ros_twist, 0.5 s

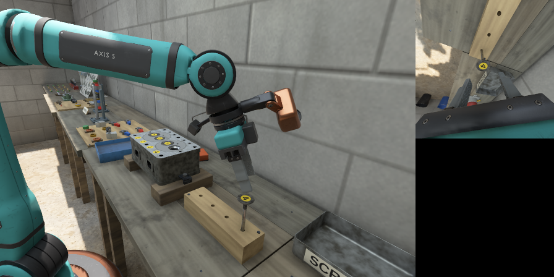R 458 -447 990, 21 -30 -93, 83 56 0, 60. Camera 114 -705 1233, 62 70 -35, 76 -66 3

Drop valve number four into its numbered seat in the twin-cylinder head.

twist: {linear: {x: 0.001, y: 0.001, z: -0.066}, angular: {x: 0.00, y: 0.00, z: 0.00}}
gripper: {position: 0.044}
